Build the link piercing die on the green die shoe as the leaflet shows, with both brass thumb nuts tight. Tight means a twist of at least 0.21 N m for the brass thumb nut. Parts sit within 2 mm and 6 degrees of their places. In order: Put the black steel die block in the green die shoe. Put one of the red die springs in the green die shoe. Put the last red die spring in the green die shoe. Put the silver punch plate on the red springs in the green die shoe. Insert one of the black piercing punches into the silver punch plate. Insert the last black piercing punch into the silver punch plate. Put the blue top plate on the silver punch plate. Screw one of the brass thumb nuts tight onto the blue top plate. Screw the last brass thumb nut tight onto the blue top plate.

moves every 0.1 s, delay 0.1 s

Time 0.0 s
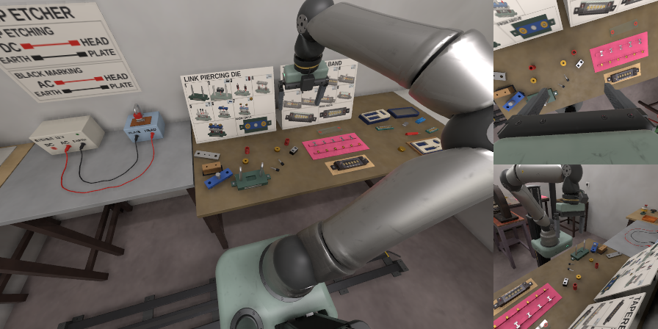C551 R539576374511599513599488503110e573531287

hold
B500497500
B500491500
B500482499
B500472499
B501463499
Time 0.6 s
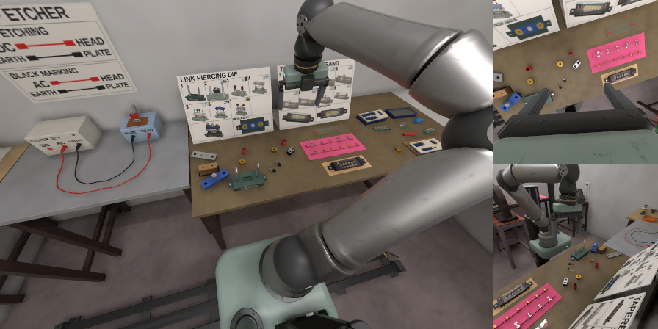C551 R539576374512598513599488503110e573531287

B501455499
B500449498
B500443498
B501439498
B502435498
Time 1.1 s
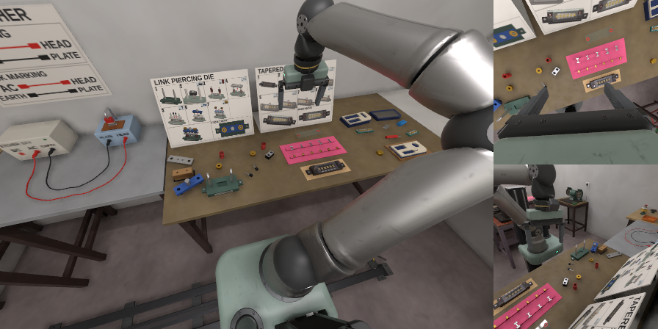C551 R539576374511599513599488503110e573531287

B501433498
B501432497
B502433497
B501434498
B501437498
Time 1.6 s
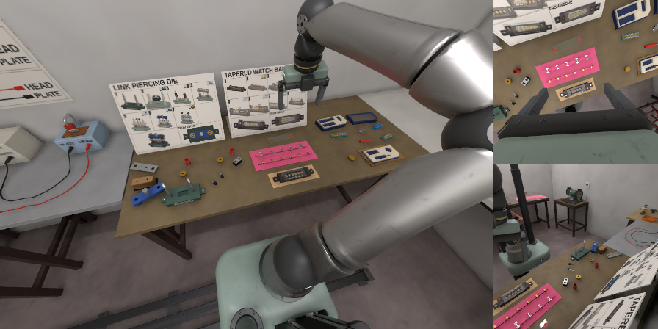C551 R539576374511599513599488503110e569531286

B502441498
B502447498
B501453499
B501461499
B501469499
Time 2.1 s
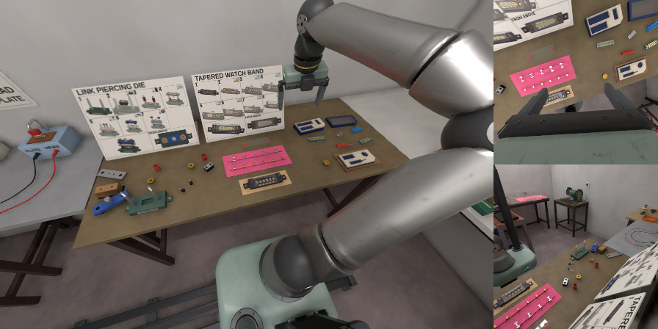C551 R539576374511599513599488503110e573531287

B501477499
B501486499
hold
hold
hold
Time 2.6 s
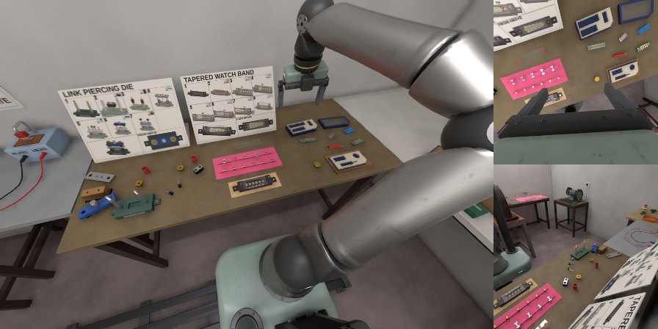C551 R539576374511599513599488503110e573531287

hold
hold
R498501500
R490503497501504501500
R479507494502509503460
R467512491503516506460
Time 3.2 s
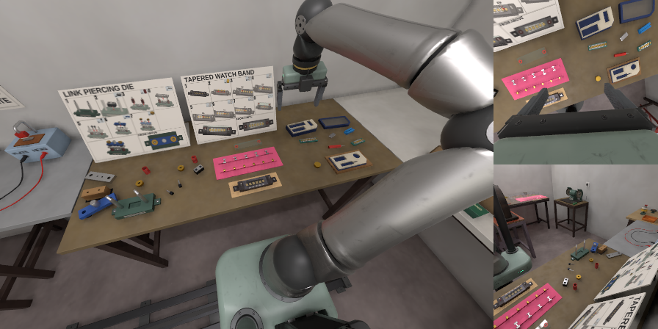C551 R536577373511599513599489499110e571530286

R459517490504523509460
R456519488505527511477
R456519488504529512500
R458519489503530513500
R458519490503529514500
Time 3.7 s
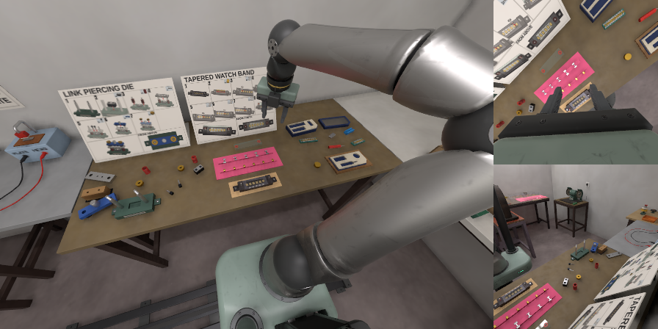C551 R513587367500598518588509453054e560523279

R459519489502529514500
R460519489501530514500
R460518490500529515500
R461518490499529515500
R461519490499529515500
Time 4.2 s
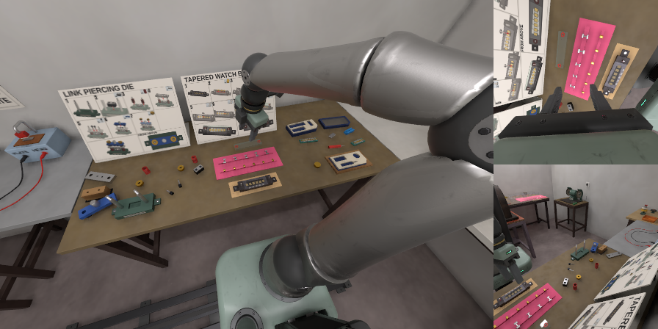C551 R491598362486596524544528415054e547518274

R461519490498529516500
R462519490497528516500
R461520490496527516500
R461520490495527517500
R461521490495527517500
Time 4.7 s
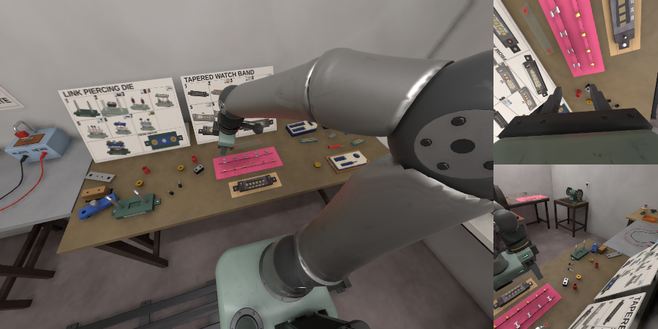C551 R469609356473591531485527405054e532516273

R460524490494527518500
R460526490493525518500
R466526492493521515500
R474525495495517512500
R483522498497510508500
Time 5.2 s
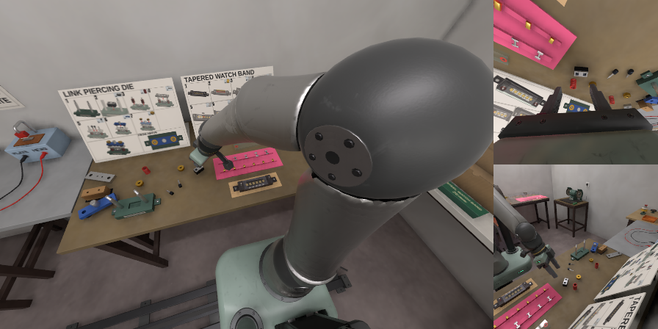C551 R449623351462585535438505422054e511517273

R491518500499504503500
R497509501500501501500
R499502500
hold
hold
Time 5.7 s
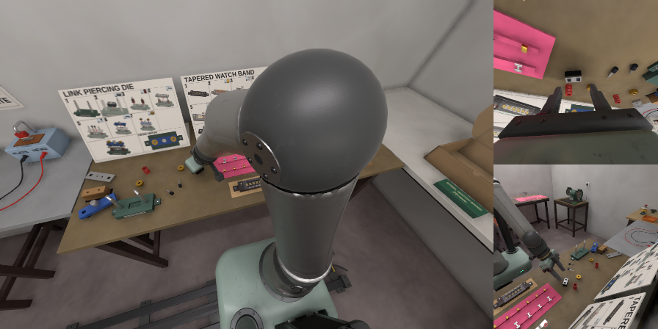C551 R446629351460584537433500426054e506518275

hold
R498508504
R496516508
R495519509e482507514
R496518506e484506514
R497515504
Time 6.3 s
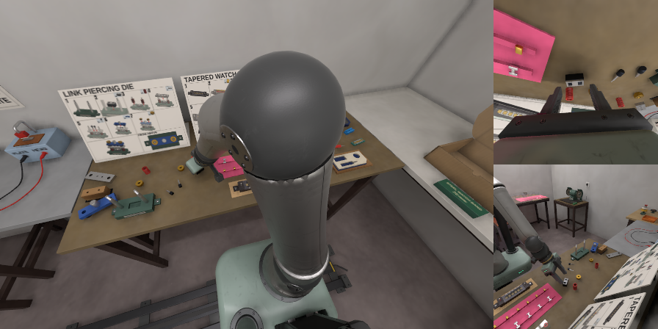C551 R444635354460584537433500426054e499521281

R498511503
R498506501
hold
hold
R500500500500500500460
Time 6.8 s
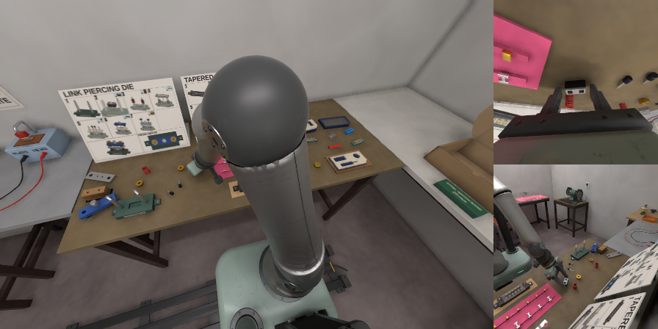C551 R443640355460584537433500426054e497522283

R500500500500500500460
R500500500500500500461
hold
R501498499
R502491498
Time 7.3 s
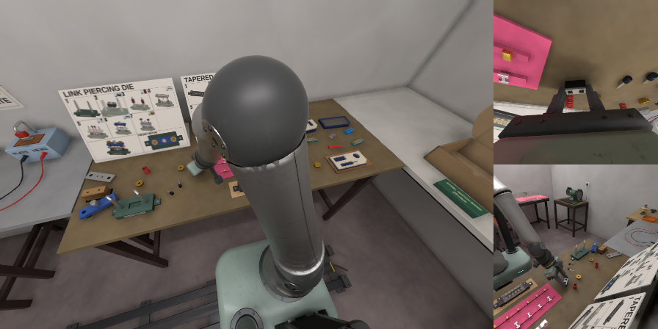C551 R443640355460584537433500426039e498522283

R503483497
R504481496
R504483496
R502489498
hold
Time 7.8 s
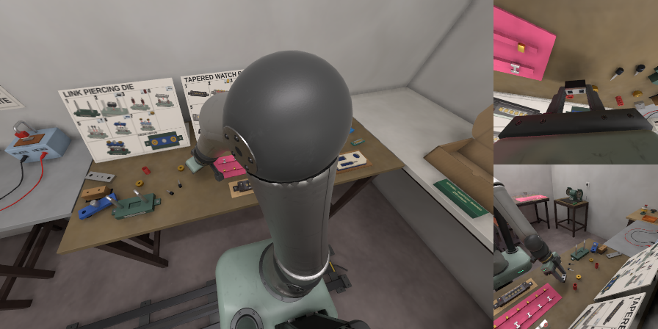C551 R445631354460584537433500426039e503519277

hold
hold
R496492498500495498500
R491484495500490494500
R487484492500484490500
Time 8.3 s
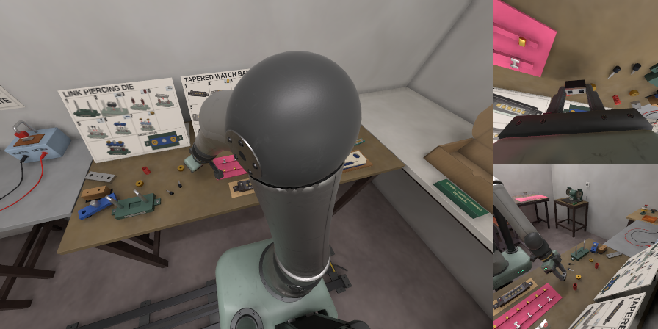C551 R443628353461585534439503421039e503519275

R483488490500479487500
R480491489500476487500
R479492488500474487500
R480494488499473488500
R480495488498473490500
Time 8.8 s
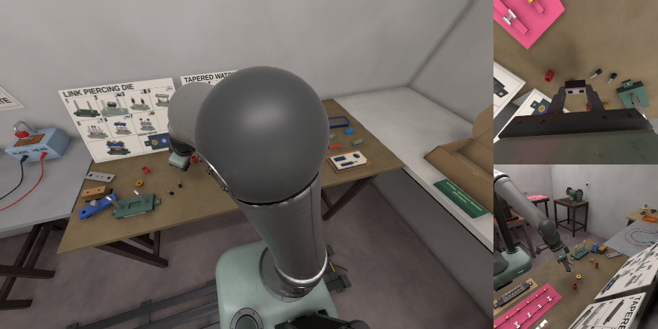C551 R433623346471594517482512402039e496521274

R480496489497473491500e479509504
R479496488497472491500
R479497487496472493500
R480497488495472494500
R480497489495472495500
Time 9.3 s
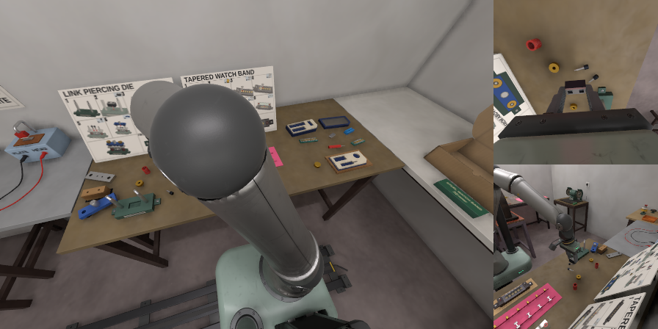C551 R421621340482598498537504407039e485526278

R479497488494473496500
R480498488493473497500
R480498488493472498500
R480498488492472500500e480515512
R480498488491472501500
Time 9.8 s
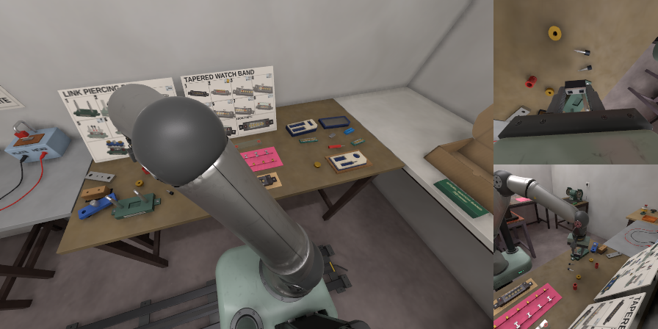C551 R410619333494597478579492439039e474533285

R480499488491473501500
R480499488490473502500
R480500487489473503500
R480501487489474504500
R480502486488475506500
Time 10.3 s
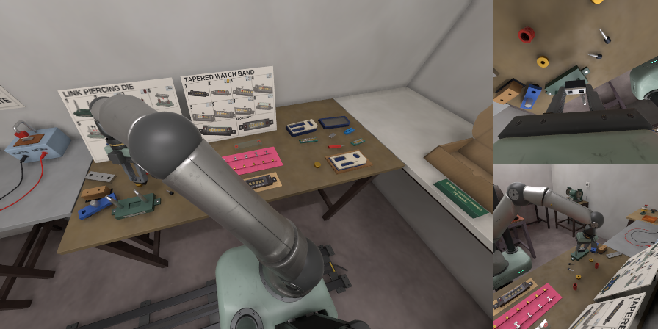C551 R399619326506591460599488489039e464544295

R481505486488476507500
R483510486489479506500e482525511
R487516485490483505500
R495521486494490503500
R502522486
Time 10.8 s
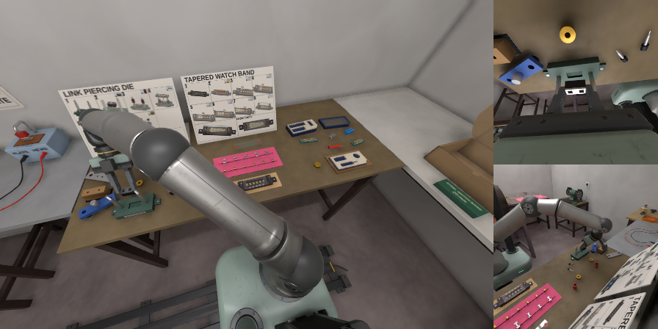C551 R392627318514584447597500525039e456556300

R503518487
R502514491
R501508496
hold
hold
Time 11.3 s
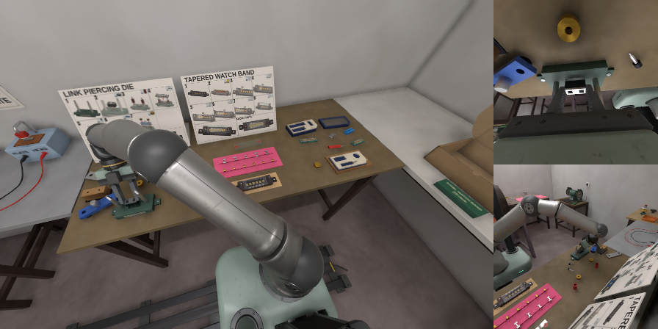C551 R392633314514584447597500525039e456555298

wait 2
R501500499
R501502497
R501504497500499501500
R501504498
R500504500
R500504500
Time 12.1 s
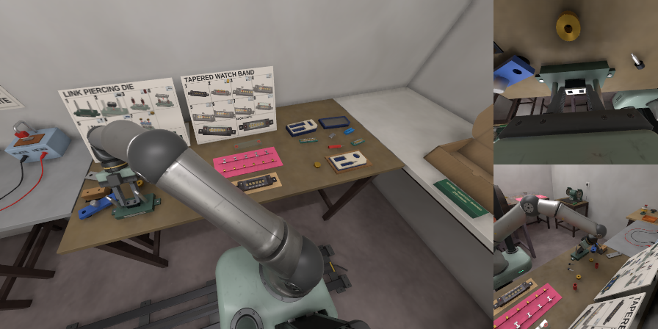C551 R393635313514584447597501526039e456554298

R500505500
R500504500
R500503500
hold
R500501500
